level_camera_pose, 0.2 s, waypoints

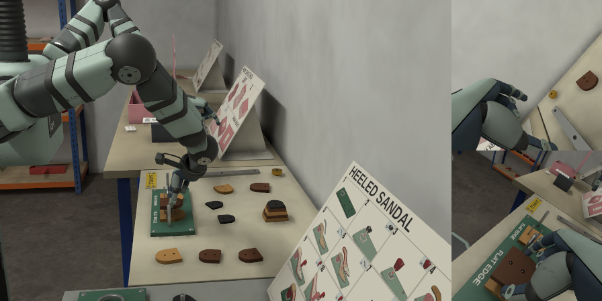R -133 497 1132, -35 93 -6, -12 2 99, 34, tips 13 7 104, 12 69 105, 5 38 53, -8 36 47. L -60 388 1429, 33 94 5, -93 33 -12, 49, tips 13 2 104, 13 -81 105, 5 -36 62, -8 -34 55. Base. Camera 553, 0 31 95, 100 -1 0
R467624533465593494488502599034t500500500i500500500m500500500r500500500 L485597607533594505407533488049t500500500i500500500m500500500r500500500 B500500500

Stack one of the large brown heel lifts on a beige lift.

R467628533465593494488502599019t500516499i501486498m500500501 Lm500500499
